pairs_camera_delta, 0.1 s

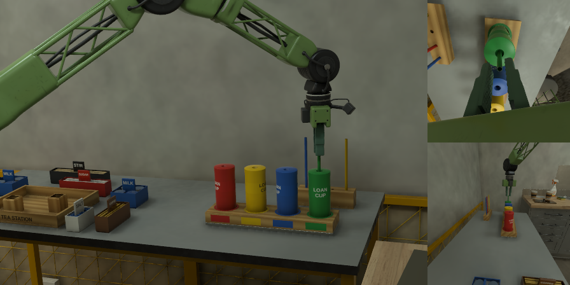R 281 33 1757, 5 97 24, -2 24 -97, 20. Base. Camera 675, -5 -97 -24

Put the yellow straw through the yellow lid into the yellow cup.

position x=+8 y=-41 z=+5 rotation rx=+0.0 ry=+0.2 rz=-0.8 | base forward=+0 left=+0 turn_left=+0.0
